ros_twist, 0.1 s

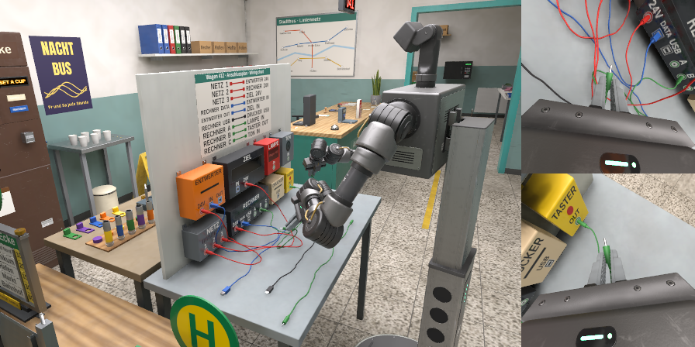R 627 -216 1020, 42 -39 -82, -58 -81 10, 11. L 452 243 951, 58 26 -77, 67 -69 27, 10. Base. Camera -303 1312 1622, 61 -73 -32, -77 -64 -3

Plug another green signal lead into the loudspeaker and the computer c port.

right_twist: {linear: {x: 0.062, y: -0.038, z: 0.072}, angular: {x: -0.20, y: 0.17, z: 0.63}}
right_gripper: {position: 0.000}
left_twist: {linear: {x: 0.050, y: -0.227, z: 0.003}, angular: {x: 0.06, y: 0.03, z: -0.51}}
left_gripper: {position: 0.000}
cmd_vel: {linear: {x: 0.000, y: 0.000}, angular: {z: 0.00}}
